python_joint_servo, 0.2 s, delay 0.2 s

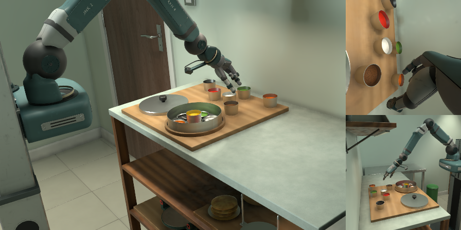R joints -5 43 102 -13 -47, 698 46 129, 35 -41 -85, 76 65 0, 46, tips 15 5 124, 15 88 126, 6 44 74. Torso joints 730. Camera -67 -1126 606, 37 85 -38, 90 -43 -10
arm.servo_j([-0.094, 0.755, 1.785, -0.225, -0.812])
arm.gripper.move(0.046)
arm.move_thumb(0.015, 0.005, 0.124)
arm.move_index(0.015, 0.088, 0.126)
arm.move_middle(0.006, 0.044, 0.074)
torso.move(0.730)

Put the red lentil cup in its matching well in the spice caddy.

arm.servo_j([-0.062, 0.975, 1.314, 0.069, -0.710])
